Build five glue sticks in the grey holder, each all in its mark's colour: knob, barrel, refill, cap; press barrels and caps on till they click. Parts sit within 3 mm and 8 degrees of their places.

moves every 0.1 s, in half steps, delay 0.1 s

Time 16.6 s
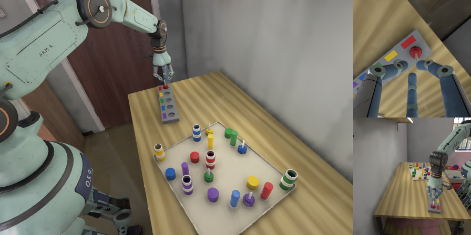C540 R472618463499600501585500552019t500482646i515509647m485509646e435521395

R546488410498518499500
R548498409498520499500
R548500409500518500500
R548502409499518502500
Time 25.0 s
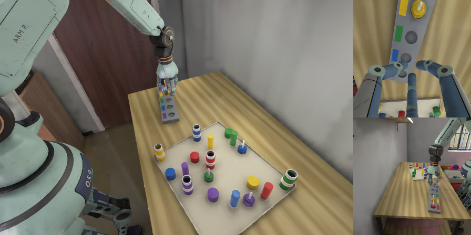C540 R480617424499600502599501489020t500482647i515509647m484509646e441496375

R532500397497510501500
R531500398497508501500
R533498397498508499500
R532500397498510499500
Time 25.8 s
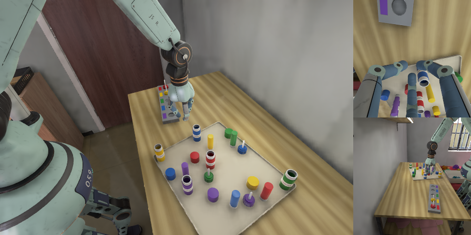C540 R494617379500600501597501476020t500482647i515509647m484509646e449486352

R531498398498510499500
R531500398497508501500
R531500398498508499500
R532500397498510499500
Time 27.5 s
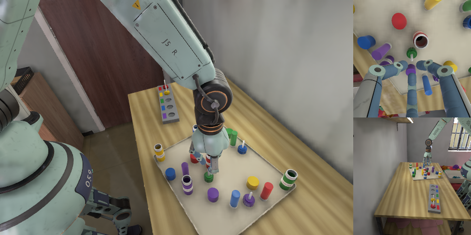C540 R511617325500600500592500462020t500482647i515509647m484509646e458486323

R500542500t500505500i495497500m504498500
R498538499
R500526500t500505500i495497500m504498500
R500514500t500505500i495497500m504498500
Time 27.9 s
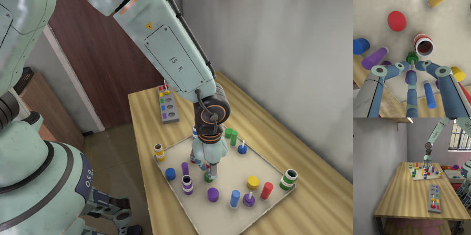C540 R511626325500600500592500462013t500485647i512507647m487508646e462491323

Rt500505500i495497500m504498500
Rt500505500i495497499m504497500
Rt500505500i499499499m504497500
Rt500502499i497498498m502499499
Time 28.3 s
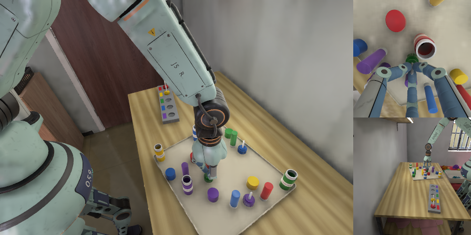C540 R511627325500600500592500462003t500491647i508505647m491506647e463492324

Rt500505497i492495496m506497496
R500496500t500506496i490493494m508495495
R500478500
R500456500i491495495
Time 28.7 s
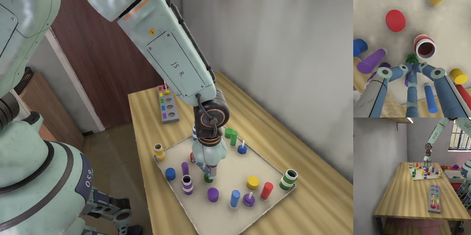C540 R511627325500600500592500462001t500492647i507504647m492505647e463492324

R499428504m507496496
R496408511
R487408536
R480428561t500507496m508495495
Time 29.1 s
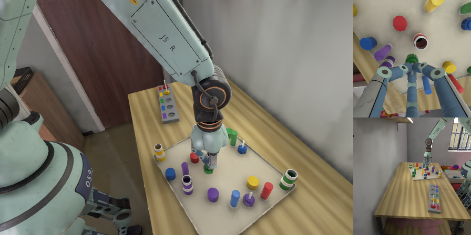C540 R510612326500600500592500462001t500492647i506504647m492505646e455483324

R475460585t500508496i490494494m510495494
R471490598t500509495i489493493m511494493
R468508605t500507496i490494494m509495495
R468514605t500506497i491495495m507496496
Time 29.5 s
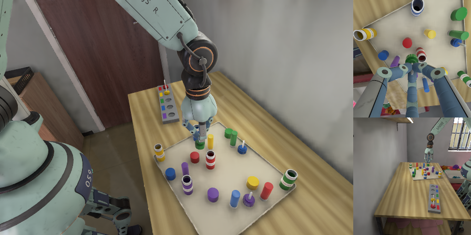C540 R505603343500600500592500462001t500492646i507504647m492505646e447477331

R467516603
R467514601t500507496i490494494m509495495
R467514601t500508496i489494494m510494494
R467516603t500507496i490494494m509495495
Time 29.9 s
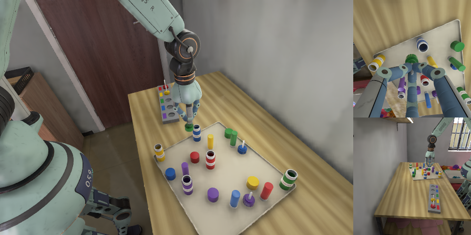C540 R498606366500600499592500462001t500492646i507504647m492505646e445478342

R467516603t500508496i489494494m510494494
R467516603t500506497i492495495m507496496
R469514602t500507497i491495495m508495495
R467514601t500506497i492495495m507496496
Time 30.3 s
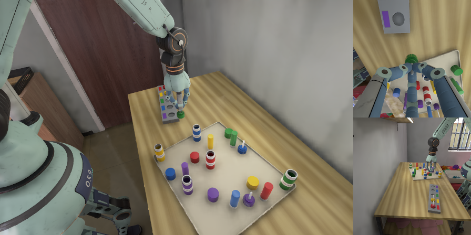C540 R490609389500600499592500462001t500492646i506504647m492505646e443482354

R467516603
R467516601m508496495
R467516603m507496496
R467516603m508496495
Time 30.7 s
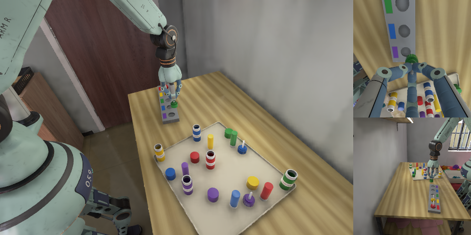C540 R484612408500600499592500462001t500491647i506504647m492505646e441489366

R469520597m507496496
R472524588t500507496i491495495m508495495
R480524565t500506497i492496496m507496496
R489522534
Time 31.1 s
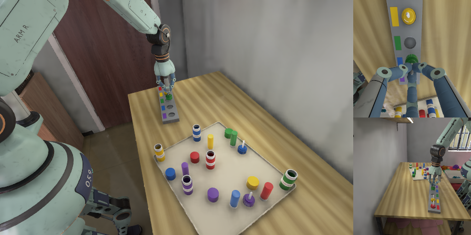C540 R476617432500600499592500462001t500492646i506504647m492505646e439498378

R494516515
R498508506i492495495
hold
hold
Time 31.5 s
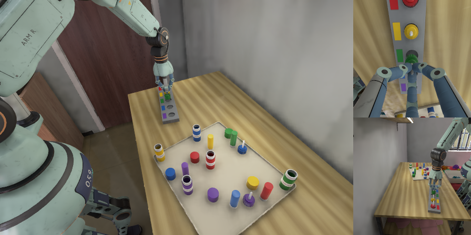C540 R474620437500600500592500462001t500492646i506504647m492505646e438502382

hold
R501510503503500499500
R501518504505500498500
R499520502
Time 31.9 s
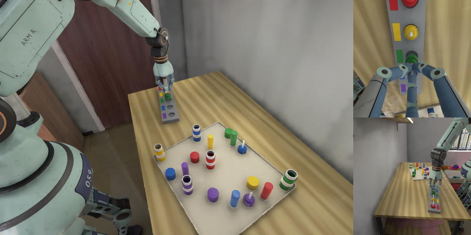C540 R474621438501600501592500462001t500491646i506504647m491505646e438502382

R500516500
R500512500
R500510500t500505498i494496497m506497497
R500508500t500502499i498499499m502499499
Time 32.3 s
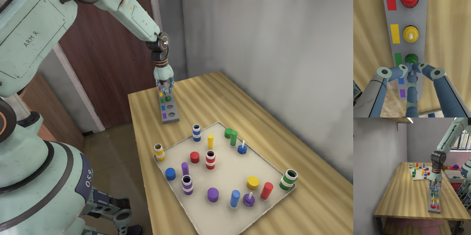C540 R474625438501600502592500462001t500491646i506504647m491505646e439504383

Rt500499500i501501500m499501500
Rt500497500i503502500m497502500
Rt500495500i504502500m496502500
Rt500492499i509505499m493504500
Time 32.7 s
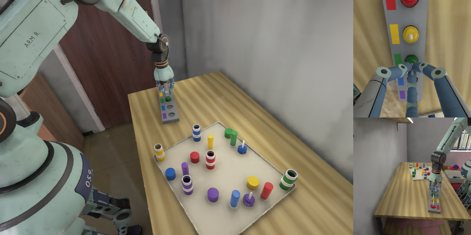C540 R474626438501600502592500462005t500490647i508505647m490506646e439504383

Rt500494500i507504500m496502501
Ri504502500m498501500
hold
hold
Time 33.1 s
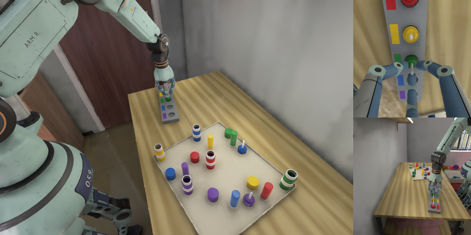C540 R474626438501600502592500462019t500482647i515509647m485509646e439504383

R503478497
R508456490
R528448465502498501500
R548456439500494500500
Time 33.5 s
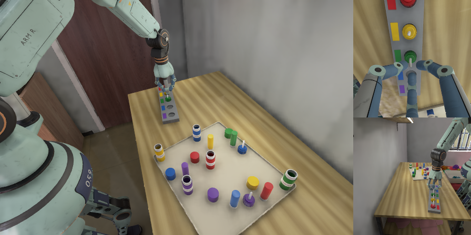C540 R476620436501600503593500462019t500482647i515509647m485508646e439501381

R562472423500490500500
R567488416497488501500
R570496415497488501500
R570500415498486499500
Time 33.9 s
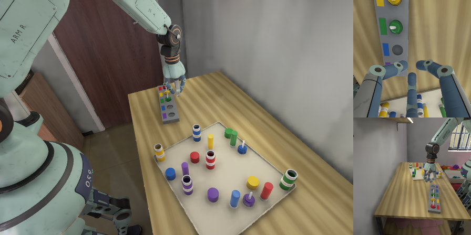C540 R489615419501600502595500469019t500482647i515509647m485509646e444495371

R570500415498486499500
R567500416498486499500
R567500416498486499500
R570500415498486499500
